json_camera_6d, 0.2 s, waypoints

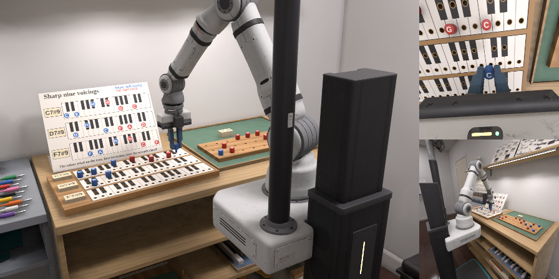R -120 20 1446, 3 94 33, 87 -19 46, 17. Base. Camera 586, -2 -94 -33
{"arm": {"position": [-0.120, 0.020, 1.446], "rotation": [-0.493, -0.270, 0.827, 0.869, -0.185, 0.458], "gripper": 0.017}, "base": [0.000, 0.000, 0.000]}

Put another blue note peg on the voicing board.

{"arm": {"position": [-0.200, 0.042, 1.392], "rotation": [-0.472, -0.270, 0.839, 0.881, -0.167, 0.442], "gripper": 0.000}, "base": [0.000, 0.000, -0.001]}
